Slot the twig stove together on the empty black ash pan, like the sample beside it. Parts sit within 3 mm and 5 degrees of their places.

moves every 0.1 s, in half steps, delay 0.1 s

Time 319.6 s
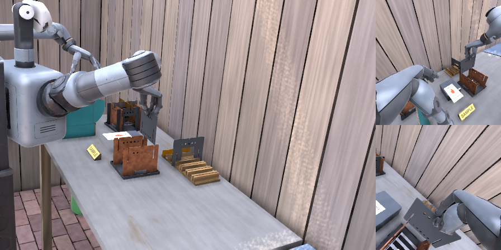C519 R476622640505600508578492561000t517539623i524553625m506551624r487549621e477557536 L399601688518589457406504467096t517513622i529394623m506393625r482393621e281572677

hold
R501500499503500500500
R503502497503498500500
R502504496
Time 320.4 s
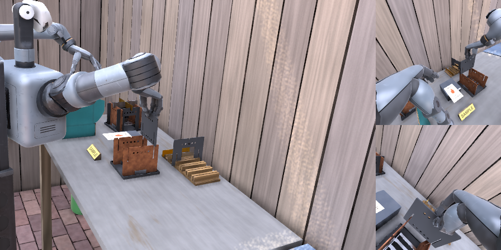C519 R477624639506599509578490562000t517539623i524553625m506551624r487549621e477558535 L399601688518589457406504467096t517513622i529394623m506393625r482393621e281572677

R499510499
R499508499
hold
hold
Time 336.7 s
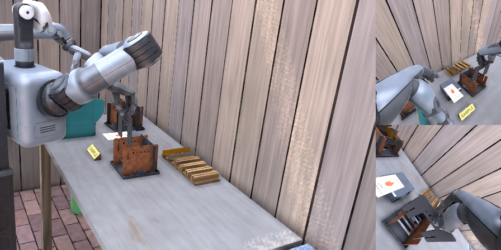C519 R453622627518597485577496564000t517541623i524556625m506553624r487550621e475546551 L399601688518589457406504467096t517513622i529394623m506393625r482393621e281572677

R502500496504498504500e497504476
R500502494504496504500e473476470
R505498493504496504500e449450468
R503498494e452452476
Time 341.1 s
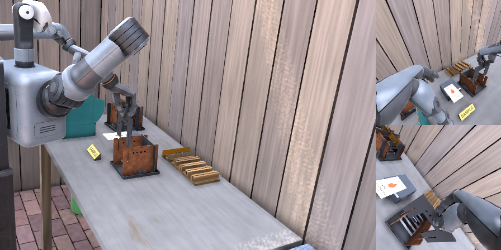C519 R453622627513599489575497566000t517542623i524556625m506553624r487550621e466536545 L399601688518589457406504467096t517513622i529394623m506393625r482393621e281572677

R500506500e510510499
R499506501e498496507
R497506500e484482506
R500504494e462464499
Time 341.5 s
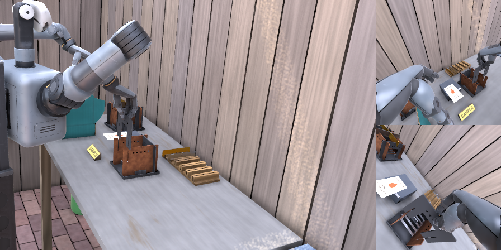C519 R453624627512599490575497566000t517542623i524556625m506553624r487550621e468539544 L399601688518589457406504467096t517513622i529394623m506393625r482393621e281572677

R505500490t505536479i498476488m500491494e448456493
R505498493499500499500e465472497
R501500499e490492507
R500502506497500497500e500496518
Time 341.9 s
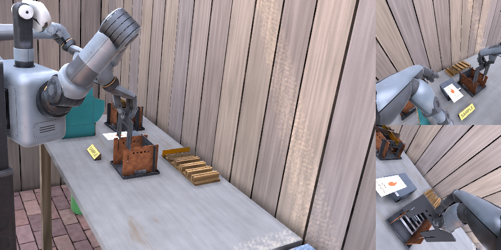C519 R453624626513599489575497566000t517542623i524556625m506553623r487550621e459531544 L399601688519589457406504467096t517513622i529394623m506393625r482393621e281572677

R498504510494500497500e501494531
R495508510e503494533
R494510508497500497500e504496529
R497508503499500499500e503500519 L499500499
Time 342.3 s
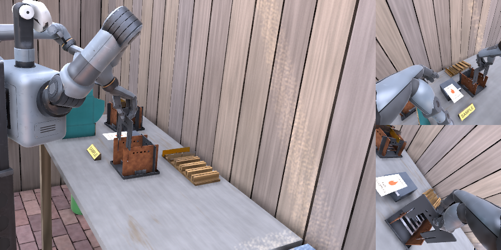C519 R453625628515598486575498566000t517542623i524556625m506553623r487550621e460530549 L399601688518589457406504467096t517513622i529394623m506393625r482393621e281572677

hold
hold
hold
R499502499
hold
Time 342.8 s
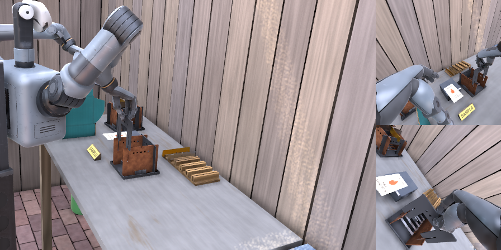C519 R452626628515598486575498566000t517542623i524556625m506553623r487550621e460530552 L399601688518589457406504467096t517513622i529394623m506393625r482393621e281572677

R500502500
hold
R501504499
R500512497503500497500
R502524496504500496500
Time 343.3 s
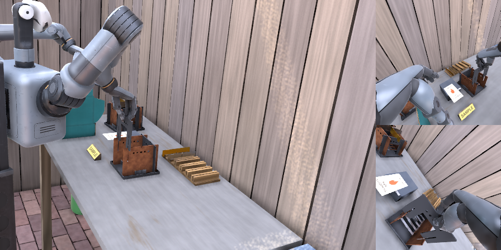C519 R452626628516598486575497566000t517542623i524556625m506553623r487550621e460530552 L399601688518589457406504467096t517513622i529394623m506393625r482393621e281572677

R502532496e484484533
R501534499e465472542
R501534499e458470546
R501532499e464478546
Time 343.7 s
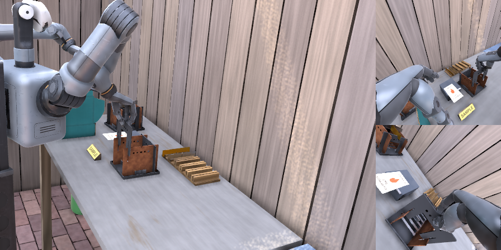C519 R452632628517598488575495566000t517542623i524556625m506553623r487550621e456526558 L399601687518589457406504467096t517513622i529394623m506393625r482393621e281572677

R500528497e471484542
R502524496e476488536
R500518497e476490530
R499512499e475492523
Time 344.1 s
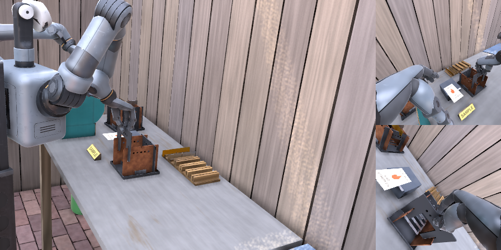C519 R452638627517598488575495566000t517542623i524556625m506554623r487550621e450522566 L399601688518589457406504467096t517513622i529394623m506393625r482393621e281572677

R499508499e476492519
R499508499e481494517
R499508499e484496518
R499512499e489500518
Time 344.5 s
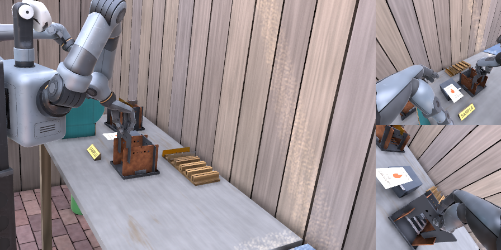C519 R452639627517598488575495566000t517542623i524556625m506554623r487550621e445520571 L399601688519589457406504467096t517513622i529394623m506393625r482393621e281572677

R500512500t506535480m500491496e499504517
R500512500e506506516
R500508500e508506512
Re504504504
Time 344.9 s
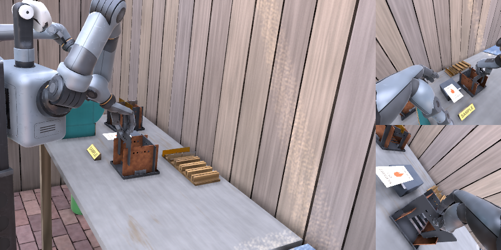C519 R452642627517598488575495566000t517542623i524556625m506554623r487550621e444520574 L399601688518589457406504467096t517513622i529394623m506393625r482393621e281572677

hold
hold
hold
R500516500
R500530500e516516539
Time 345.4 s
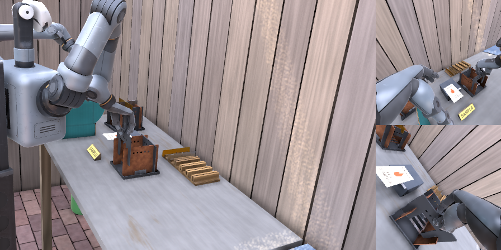C519 R452642627518598488575495566000t517542623i524556625m506554623r487550621e445521574 L399601687518589457406504467096t517513622i529394623m506393625r482393621e281572677

R500536500e532528541
R500536500e542532538
R500534500e542538535
R500534500e528534537
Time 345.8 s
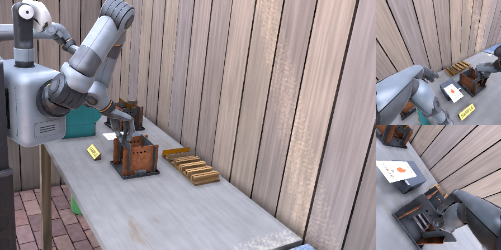C519 R452649627518598488575495566000t517542623i524556625m506553623r487550621e450525582 L399601688519589457406504467096t517513622i529394623m506393625r482393621e281572677

R500534500
R500532500
R500522500
Rt506536479r500496498
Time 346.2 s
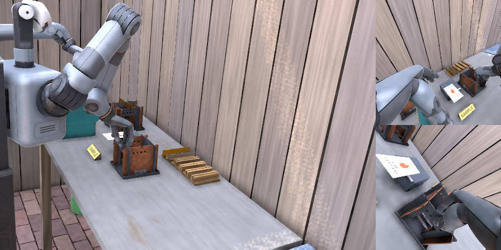C519 R452654627518598488575494566000t517542623i524556625m506553623r487550620e454530589 L399601688519589457406504467096t517513622i529394623m506393625r482393621e281572677

R500512500501500501500
hold
hold
R500506500
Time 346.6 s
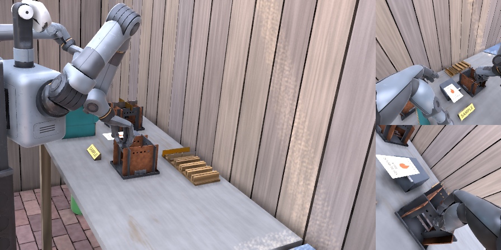C519 R452654627518598489575494566000t517542623i524556625m506553623r487550620e454530590 L399601687519589457406504467096t517513622i529394623m506393625r482393621e281572677

R500502500t504528486i499482492m500493497r500497499
R499502501t501510497i499494498m500498499r500499500
Rt500499500i500501500m500501500r500501500
Rt500499500i500501500
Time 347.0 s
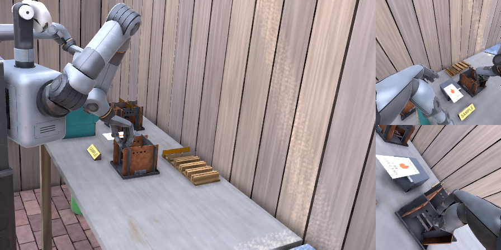C519 R452654627518598489575494566000t516541623i524557625m506554624r487551621e454530589 L399601687518589457406504467096t517513622i529394623m506393625r482393621e281572677

Rt500499500i500501500m500501500r500502499
Rt500498499i500501499m500502499r500502500
Rt500494499i500504499m500506499r499507500
Rt500491500i501506499m500508500r499509500
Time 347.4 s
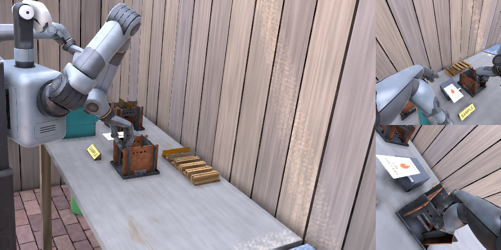C519 R452655627517598488575494566003t516538623i525559625m506556623r487553620e454530589 L399601688518589457406504467096t517513622i529394623m506393625r482393621e281572677

Rt500493501m500505502r499508500
Ri500501500m500502501
hold
hold
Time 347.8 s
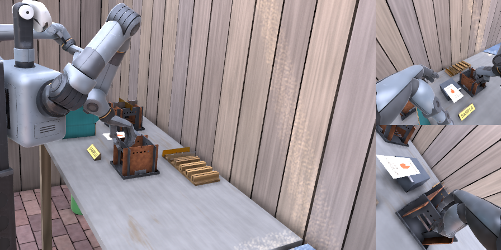C519 R452655627517598489575494566016t516531624i525564624m506563624r486562621e454530589 L399601688518589457406504467096t517513622i529394623m506393625r482393621e281572677

R500484500
R501466501
R508452506500506500500e518488433
R516448512500516500500e542508427
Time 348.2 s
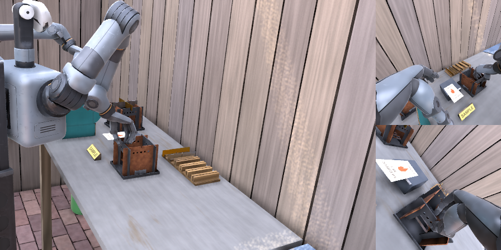C519 R452650628517598488575494565016t516530624i525563624m506563624r486562621e454528585 L399601688518588457406504467096t517513622i529394623m506393625r482393621e281572677

R533458521500526500500e552526450
R545474526500532497500e551534481
R549484531500536497500e547538501
R548488532501536499500e541540509
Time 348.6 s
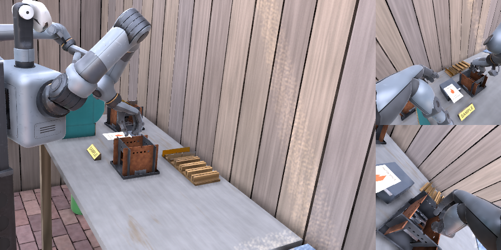C519 R460641632515598485587494548016t516530624i525563624m506563624r486562621e464532574 L399601687518589457406504467096t517513622i529394623m506393625r482393621e281572677

R548490532501536499500e533536516
R548494529501536499500e517526525
R548498529503536497500
R548498529502536496500
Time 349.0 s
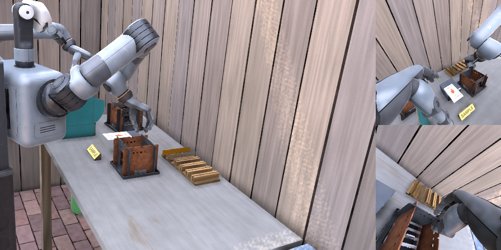C519 R470640639511598482597493522016t516530624i525563624m506563624r486562621e471540577 L399601687518589457406504467096t517513622i529394623m506393625r482393621e281572677

R548500529500536497500
R548502529501536499500
R548506529503536497500
R548508529503536497500
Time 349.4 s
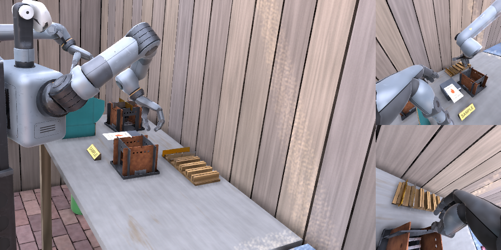C519 R481640645507598480600492495016t516530624i525563624m506563624r486562621e471543585 L399601688519589457406504467096t517513622i529394623m506393625r482393621e281572677

R548510529501534499500
R548512529501534499500e514542536
R548516529502536496500e514548536
R550520528502536496500
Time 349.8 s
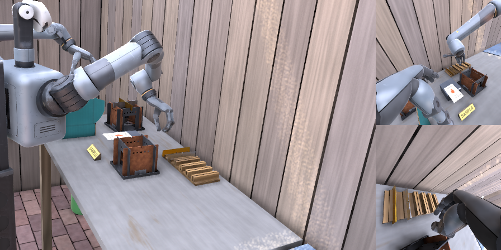C519 R491642652502598480594491468016t516530624i525563624m506563624r486562621e473550593 L399601688519589457406504467096t517513622i529394623m506393625r482393621e281572677

R548524529501536499500
R548526529501536499500
R548532529503534497500
R548536529503534497500
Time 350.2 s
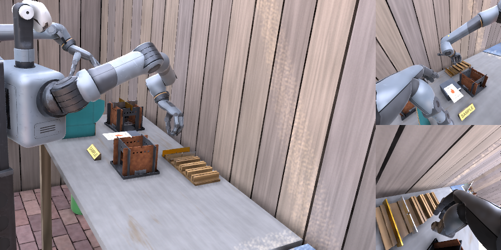C519 R501648658498598480581490443016t516530624i525563624m506563624r486562621e474561602 L399601688519589457406504467096t517513622i529394623m506393625r482393621e281572677

R545538526503534497500
R543540523502530496500
R533534519501522499500
R521524514501516499500
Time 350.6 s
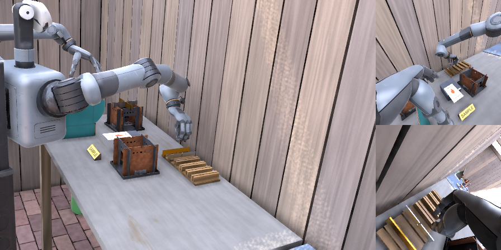C519 R511657663494598481565490425016t516530624i525563624m506563624r486562621e472577612 L399601688518589457406504467096t517513622i529394623m506393625r482393621e281572677

R510510508
hold
hold
hold
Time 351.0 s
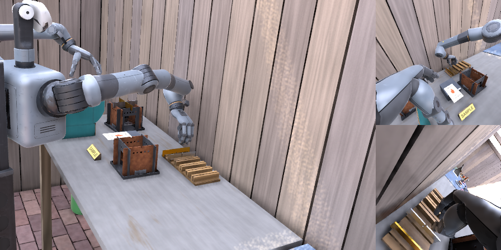C519 R513659665494598482561490422016t516530624i525563624m506563624r486563621e470584616 L399601688518589457406504467096t517513622i529394623m506393625r482393621e281572677

R501500499
hold
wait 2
R499514499
R499530499
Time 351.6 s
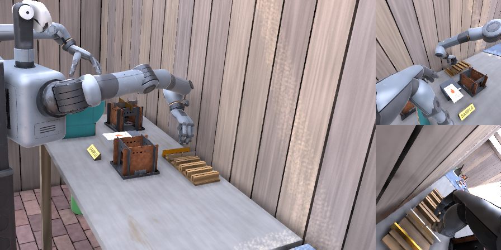C519 R513659665494598482561490422016t516530624i525563624m506563624r486563621e470583615 L399601688518589457406504467096t517513622i529394623m506393625r482393621e281572677

R499548499501502499500
R497556497t501504500i500498500m500498500r500498500
R499550496t501506500i500496500m500496500r500496500
R500536497t500506500i500496500
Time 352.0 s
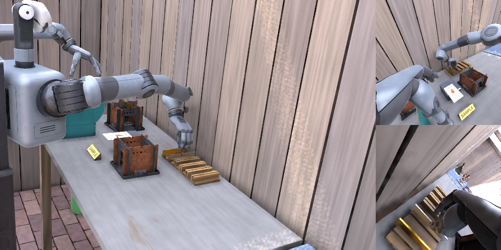C519 R512668664494598483561490421015t516531624i525563624m506562624r486562621e470589616 L399601688518589457406504467096t517513622i529394623m506393625r482393621e281572677

R499518499t500505500i500496500m500496500r500496500
Rt500505500i500496500m500496500r500496500
Rt500505500i500495500m500496500r500496500
Rt500504500i500495500m500496500r500496500
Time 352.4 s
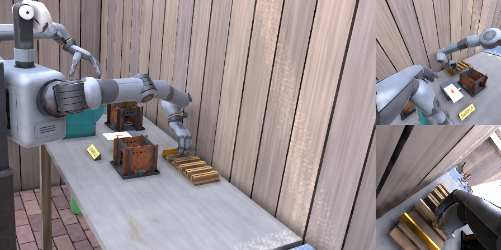C519 R512673664494598483561490421003t517538624i524558625m506557624r487557621e469593617 L399601688518589457406504467096t517513622i529394623m506393625r482393621e281572677

Rt500500499i500500499m500496500r500496500
Rt501509497i500495498m500499499r500495500
Rt503525490i499487495m500496497
Rt505537481i498480491m500492495r500498500
